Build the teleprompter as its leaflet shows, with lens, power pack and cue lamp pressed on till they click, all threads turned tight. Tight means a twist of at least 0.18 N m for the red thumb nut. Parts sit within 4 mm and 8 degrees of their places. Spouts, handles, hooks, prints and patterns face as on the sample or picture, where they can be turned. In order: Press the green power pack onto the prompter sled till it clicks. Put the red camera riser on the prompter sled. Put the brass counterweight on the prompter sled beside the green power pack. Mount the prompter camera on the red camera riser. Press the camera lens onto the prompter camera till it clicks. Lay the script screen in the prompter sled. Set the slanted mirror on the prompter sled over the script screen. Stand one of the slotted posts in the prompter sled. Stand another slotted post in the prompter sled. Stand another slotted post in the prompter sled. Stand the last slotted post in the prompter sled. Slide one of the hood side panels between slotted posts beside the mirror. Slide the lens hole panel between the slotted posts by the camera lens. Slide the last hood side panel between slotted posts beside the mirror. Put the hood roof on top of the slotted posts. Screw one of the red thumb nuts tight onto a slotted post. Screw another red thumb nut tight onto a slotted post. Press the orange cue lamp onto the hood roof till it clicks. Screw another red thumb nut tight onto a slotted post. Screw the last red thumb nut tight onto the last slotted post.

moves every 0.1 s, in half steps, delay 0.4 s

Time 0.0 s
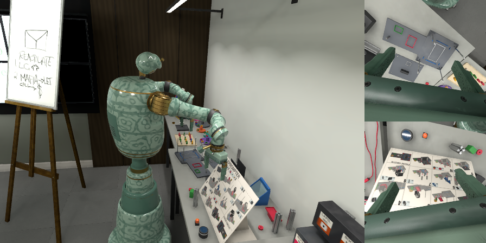C521 R545663493500600499446501584110e550614565 L514660632501600500446500584110e476598694

hold
R498500500
R494500498498496502500
R487500493495490508500
R479500490493482513500e498502504 L498498500
R473500484491476519500e498500506
R466498479488470523500e497504508
R460496473484464529500e495508510
R455490466485456535500e497504512
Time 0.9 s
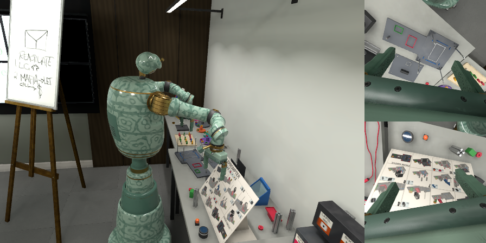C521 R543663492496600497442500581110e550614566 L514660632501600500446500584110e476598694

R453482460483450541500e495506514
R454474454484444547500e493508517
R458466447482438554500e491512519
R465454441483434560500e489514519
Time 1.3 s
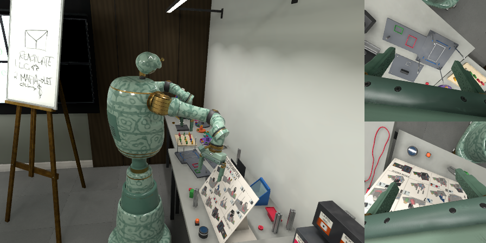C521 R537662488482598487427496569110e549615567 L514659632501600500446500584110e476598694

R477444438483430566500e488516521
R491434435484426572500e488516521
R509426435484424578500e486516523
R529418437483424584500e486516523
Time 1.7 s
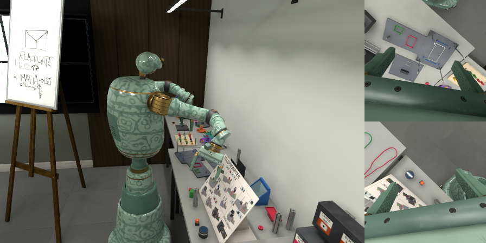C521 R528657478461585465411474537110e548616570 L514659632501600500446500584110e476598694

R554414443481422590500e484518523
R575414454479424594500e484520525
R598418470478426598500e482518524
R617428485476426598500e482518524
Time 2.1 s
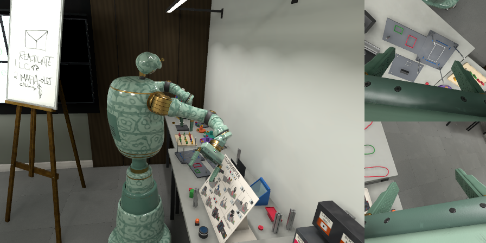C521 R525644465451556433427432497110e546619574 L514659632501600500446500584110e476598694

R633442503472428595500e482518522
R642456523465430589500
R650468540463430583500
R649482558462432573500e485514515
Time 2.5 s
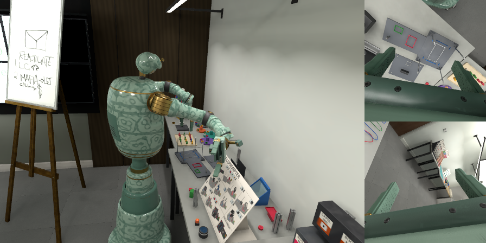C521 R540627455472517406493401485110e543621579 L514659632501600500446500584110e476598694

R642494575461432563500e487512513
R629500588458434554500e487514509
R616508597457436544500e487514507
R603514604459438537500e488514505
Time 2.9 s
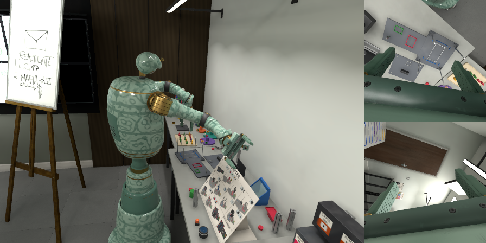C521 R570617459520490402555419519110e539625583 L514659632501600500446500584110e476598694

R585518610460440531500e490514505
R571522613462444527500e490514505
R555524610464448523500e490514503
R541526605465450519500e492512501
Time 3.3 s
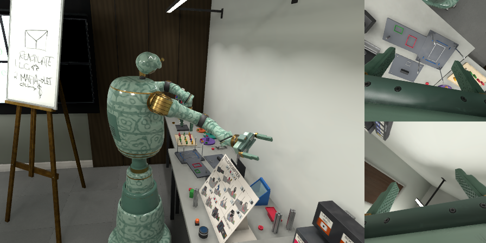C521 R600617479571482432559462571110e536628585 L514659632501600500446500584110e476598694

R530528598465454517500e494510500
R519530591467458515500e494510500
R513530583471462510500e494510500
R506526572477468508500e494508498
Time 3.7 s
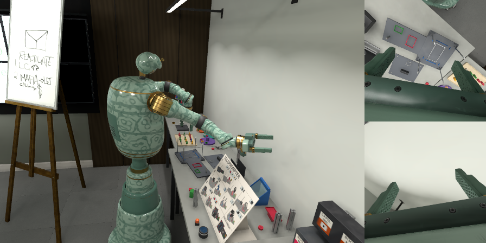C521 R614622502594485469531494595110e534631586 L514659632501600500446500584110e476598694

R501522560479472508500e494506498
R498520548482476505500e496504498
R497518536486482503500e498504498
R498512526490488503500e500504500
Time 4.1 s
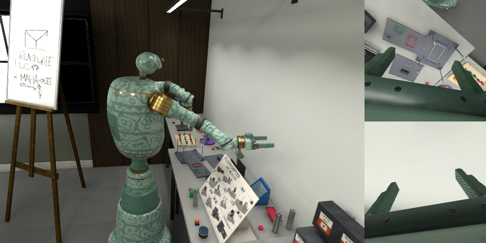C521 R618629521600491500502518598110e533632587 L514659632501600500446500584110e476598694

R499506516494492502500e500502500
hold
R498498500
hold
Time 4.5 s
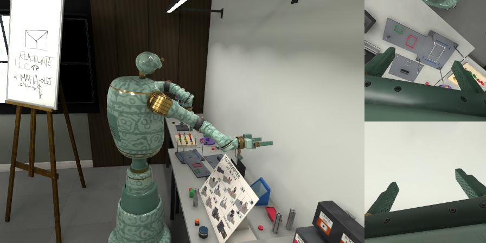C521 R618633530599495515487529595110e532633587 L514659632501600500446500584110e476598694

hold
hold
R498498494
R494492480496502498500e501512486
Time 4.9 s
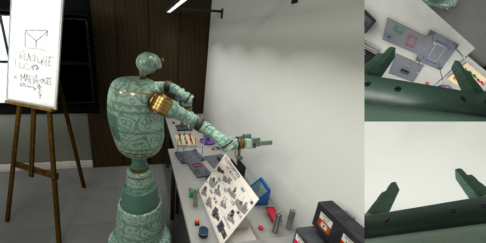C521 R618634532598497518484531594110e532633587 L514659632501600500446500584110e476598694

R493480458492504497500e500524472
R487466437488506495500e500536454
R482452423483508491500e497548436
R476436422479506490500e491556418
R474420432473502488500e486560399
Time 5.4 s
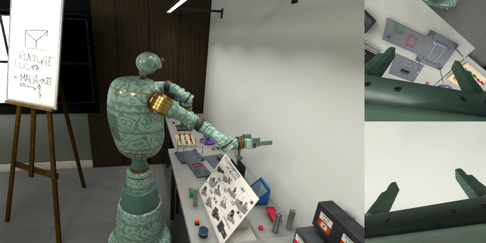C521 R617633530598496518484533593110e532634586 L514659632501600500446500584110e476598694

R474410452469494488500e479558383
R475406484465486491500e469552368
R478414522462478497500e461540361
R481434564460470503500e452526355
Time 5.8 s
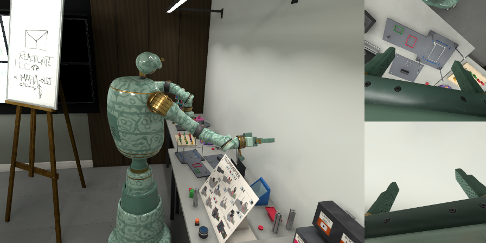C521 R613621514599493514491546588110e531647567 L514659632501600500446500584110e476598694

R484464600461462511500e450510356
R482504626464456521500e449492360
R473546641464454531500e451476366
R459584640465454539500e454462379
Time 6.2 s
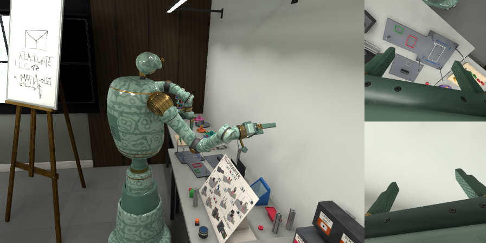C521 R609605512597493524486565574110e526654546 L514659632501600500446500584110e476598694

R446610629470458547500e463452393
R434624608472462550500e473444410
R427630584476468550500e478444426
R423620560480474546500e485448441
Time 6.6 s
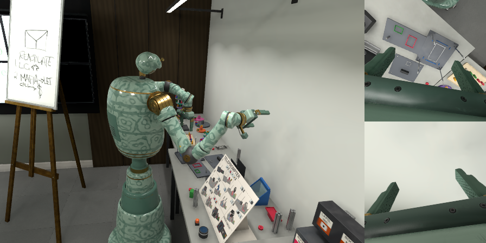C521 R604608540582522553452577542110e513651511 L514660632500600500446500584110e476598694

R427602540481482542500e490456457
R442578525485488533500e498464470
R459550513490492521500e498474480
R478524506497494510500e499488490
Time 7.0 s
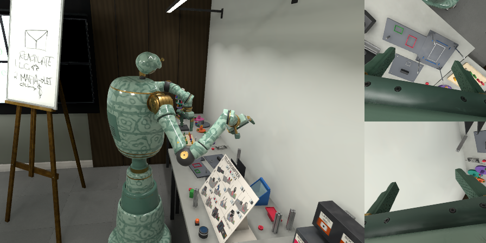C521 R593630559557554562424563515110e509643498 L514659632501600500446500584110e476598694

hold
hold
hold
hold
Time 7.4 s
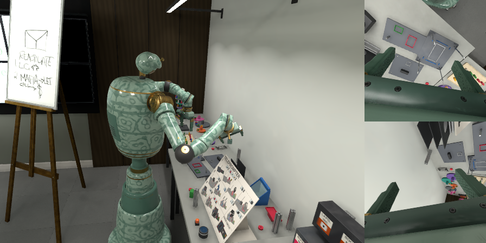C521 R580648565536572559410544502110e507635491 L514660632501600500446500584110e476598694

hold
R498498500
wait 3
R485512493494504504500
R469526486491508509460
R452542480487510513460
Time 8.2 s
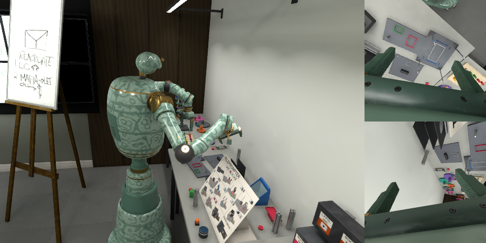C521 R579648565534572560410543500110e507635491 L514659632501600500446500584110e476598694

R438554475483512517460
R429562472480516520468
R425568470478516520500e459498483
R425572470478516520500e461502489
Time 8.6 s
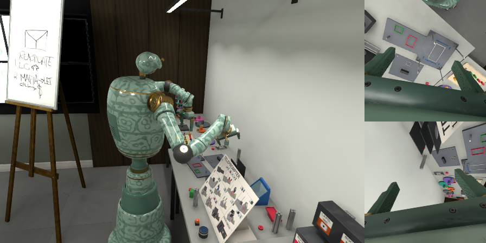C521 R574654563533578554407537502077e504635489 L514659632501600500446500584110e476598694

R429576472478516520500e465502491
R436580475480514520500e467506495
R440584477483512517500
R440588477483512515500
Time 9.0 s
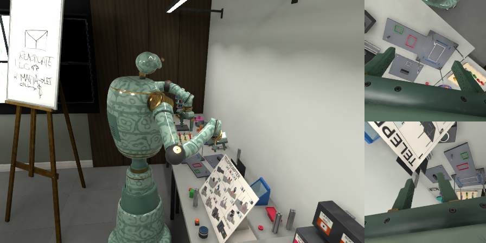C521 R560666557528587540404527508045e497634486 L514659632500600500446500584110e476598694

R442586477483512515500
R442586477483512517500
R442584477483512515500e471524514
R442586477483512515500e467528517
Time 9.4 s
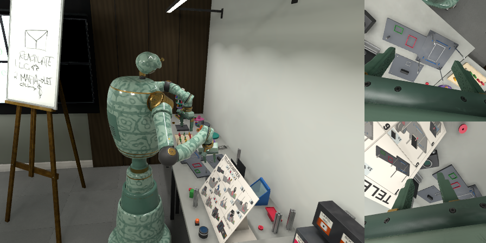C521 R547683552519595525402516515045e489636485 L514659632501600500446500584110e476598694

R444582478483512515500e471526518
R448578480485510513500e476524520
R457570483487508511500e478524520
R469558488493506509500
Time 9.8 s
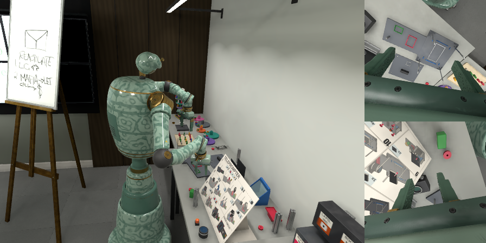C521 R535701547510599512403507522045e482640487 L514660632501600500446500584110e476598694

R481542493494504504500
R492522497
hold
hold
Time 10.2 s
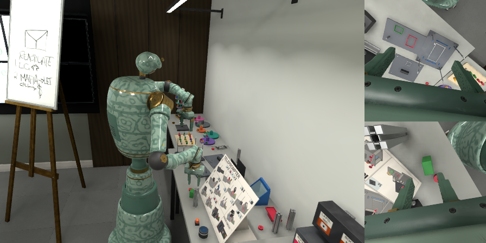C521 R525718543501600501404501529045e476645491 L514659632501600500446500584110e476598694

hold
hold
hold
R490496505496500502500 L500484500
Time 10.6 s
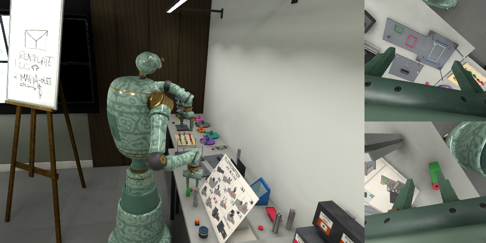C521 R523722542500600499405500530045e475647493 L514659632501600500446500584110e476598694

R481494510490500505500 L500466500
R471490514484500505500 L498448500
R465488517481500508500 L498440500
R461492517479500508500 L500444500
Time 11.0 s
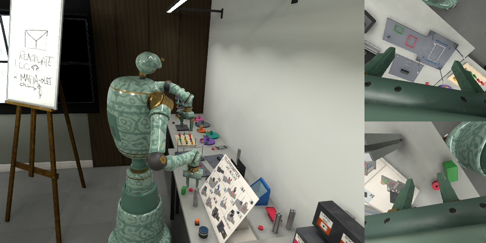C521 R523722542500600499405500530045e475647493 L514659632500600500446500584110e476598694

R463496517479500508500 L500458500
R471504514482500505500 L500478500
R479512512486498505500
R486510505
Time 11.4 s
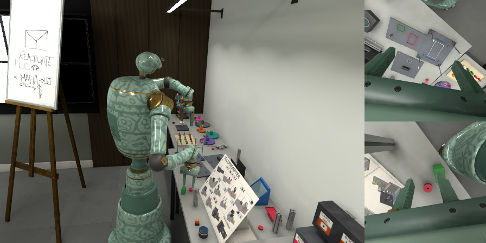C521 R517720545495599487405499530045e476650496 L514648632501600500446500584110e476591694

hold
hold
hold
R500512500
